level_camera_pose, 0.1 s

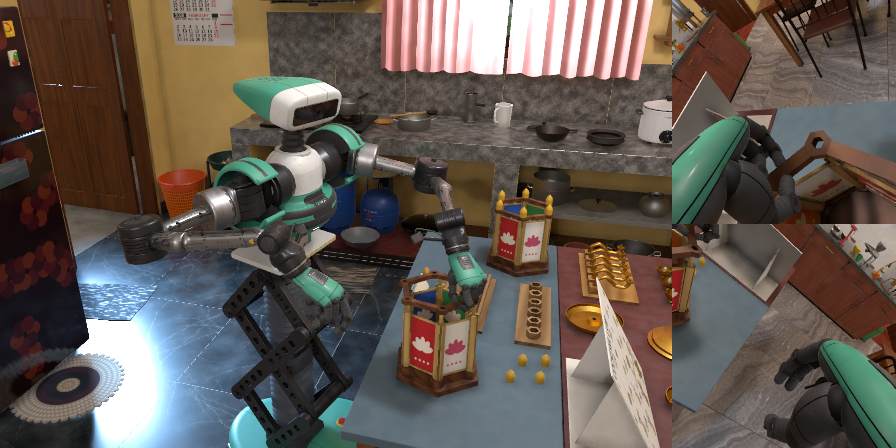R -30 700 1069, 0 100 0, 95 0 -30, 34, tips 15 22 124, 24 71 125, 6 71 125, -10 40 66, -21 39 60. L 292 792 1271, -3 100 0, -36 -1 93, 3, tips 19 -34 107, 18 -58 108, 6 -45 63, -10 -43 56, -22 -42 51. Base. Camera 1031, -1 40 92, 100 2 0
R493675517500600500595500470034t500500500i500500500m500500500r500500500l500500500 L573698568497600500464499593003t500500500i500500500m500500500r500500500l500500500 B500500500

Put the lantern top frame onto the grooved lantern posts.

R493675517499600500595500470035l501500499 L573698568496600501467498594000t501483490i504516489r500501500l501500500
